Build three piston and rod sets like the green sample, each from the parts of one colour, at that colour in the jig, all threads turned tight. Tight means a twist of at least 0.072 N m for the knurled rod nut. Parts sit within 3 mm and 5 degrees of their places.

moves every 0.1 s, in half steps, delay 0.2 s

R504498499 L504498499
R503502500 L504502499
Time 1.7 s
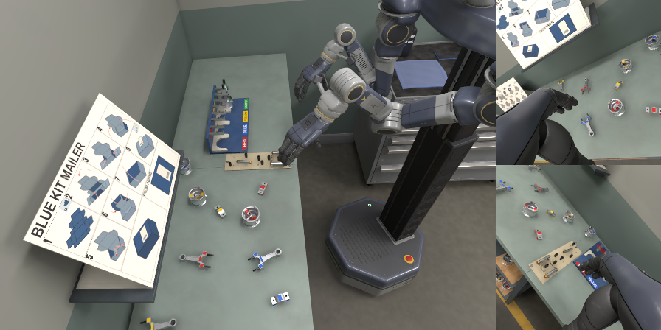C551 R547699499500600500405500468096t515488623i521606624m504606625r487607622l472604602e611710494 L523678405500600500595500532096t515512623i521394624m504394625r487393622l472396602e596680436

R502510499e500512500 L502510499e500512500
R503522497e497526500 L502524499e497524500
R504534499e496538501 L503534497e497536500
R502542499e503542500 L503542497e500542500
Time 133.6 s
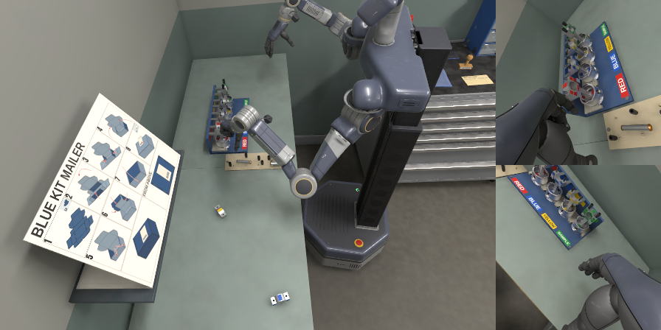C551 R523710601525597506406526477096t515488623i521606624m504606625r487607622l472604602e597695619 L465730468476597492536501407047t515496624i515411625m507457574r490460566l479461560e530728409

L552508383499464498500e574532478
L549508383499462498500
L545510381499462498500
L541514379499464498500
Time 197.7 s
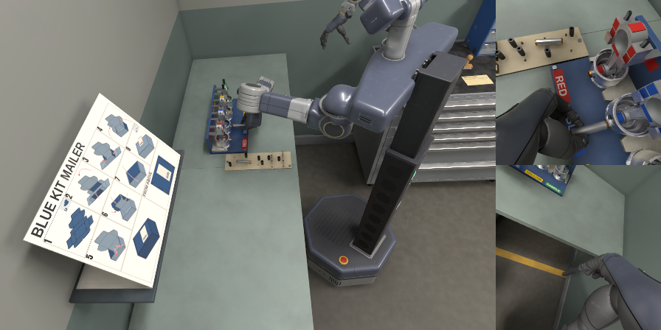C551 R589710603525597493407526527096t515488623i521606624m504606625r487607622l472604602e663695581 L470760527450576542502453588002t514464624i516440625m506455562r490457556l478458551e488673465

hold
hold
L496498495500496503500
L493498492501492507500
L492500494
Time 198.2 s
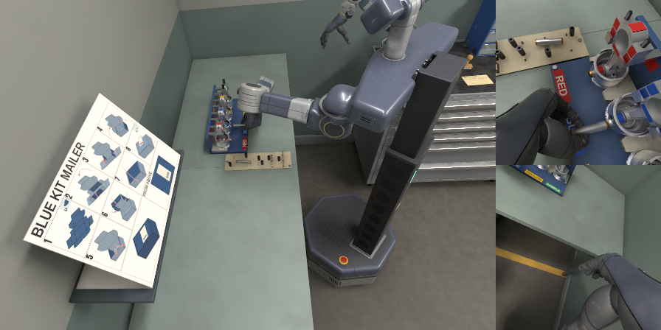C551 R590710603525597493407526527096t515488623i521606624m504606625r487607622l472604602e663695581 L470760527450576542501453588002t514464624i516440625m506455562r490457556l478458551e488673465

L489500496
L487498498
L487498498t502485495i502515494
hold
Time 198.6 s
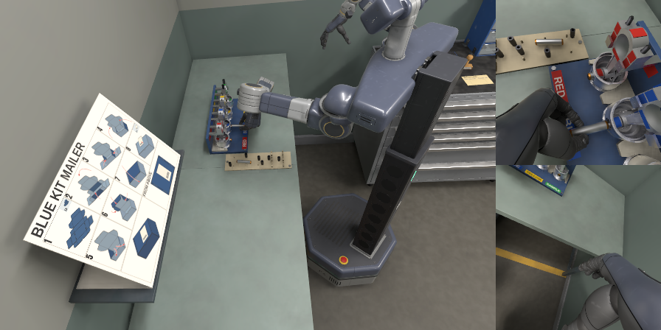C551 R589710603525597493407526527096t515488623i521606624m504606625r487607622l472604602e663695581 L468760526446574540500452588002t514464624i516440625m506455562r490457556l478458551e488674466

hold
hold
L499498498
L493500498500498500500
L489500499
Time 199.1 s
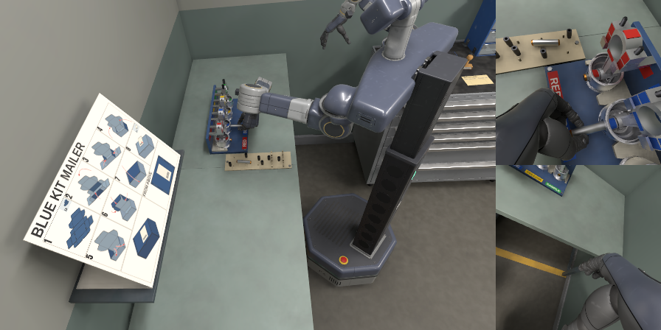C551 R589710603525597493407526527096t515488623i521606624m504606625r487607622l472604602e663695581 L467760526446574540500452588002t514465624i516440625m506455562r490457556l478458551e488674466

L489498499500498500500
L489500499
L489500499
L489500499
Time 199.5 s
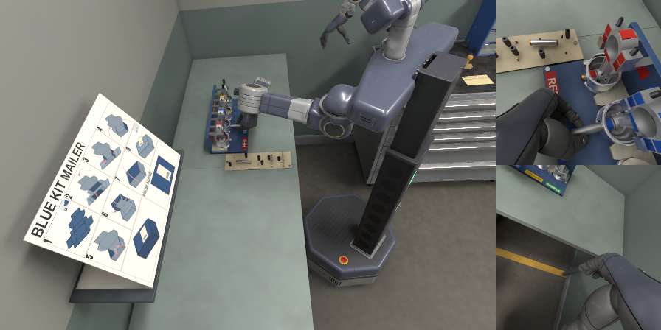C551 R590710603525597493407526527096t515488623i521606624m504606625r487607622l472604602e663695581 L465760526446574539499453588002t514464624i516440625m506455562r490457556l478458551e488674466

L485500498
L487500498
L487500498500498500500
L487500498
